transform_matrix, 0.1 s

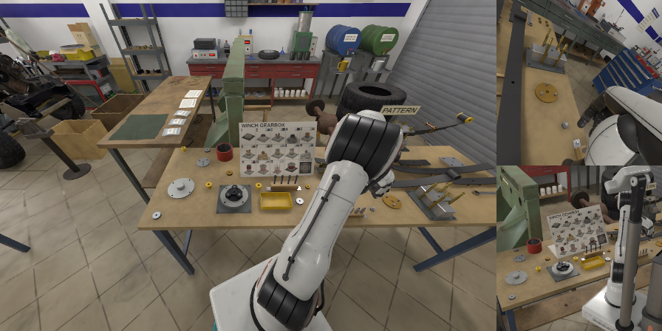R 233 -572 107, 0 2 -100, -90 -43 -1, 42, tips 22 23 176, 21 110 178, 9 62 106, -14 57 94, -30 56 84. Base. Camera 15 119 720, 66 -31 -69, -42 -91 0
matrix: 0.430 -0.903 0.001 0.233 -0.902 -0.430 0.018 -0.572 -0.015 -0.009 -1.000 0.107; gripper: 0.042; thumb: 0.022 0.023 0.176; index: 0.021 0.110 0.178; middle: 0.009 0.062 0.106; ring: -0.014 0.057 0.094; little: -0.030 0.056 0.084
base: 0.000 0.000 0.000

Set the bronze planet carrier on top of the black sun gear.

matrix: 0.477 -0.879 0.002 0.212 -0.879 -0.477 -0.002 -0.623 0.003 -0.001 -1.000 0.098; middle: 0.008 0.062 0.106
